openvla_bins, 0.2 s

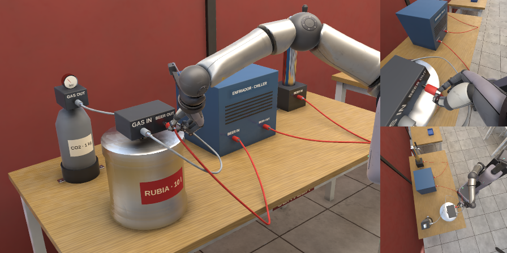R -37 5 1115, -65 54 54, 73 22 65, 4, tips 13 27 105, 13 50 106, 5 37 63, -8 34 55. Base. Camera 749, -4 -91 -41

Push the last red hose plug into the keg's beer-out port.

128 128 128 128 128 128 1 128 131 128 128 130 128 128 128 128 128 128 128 128 128 128
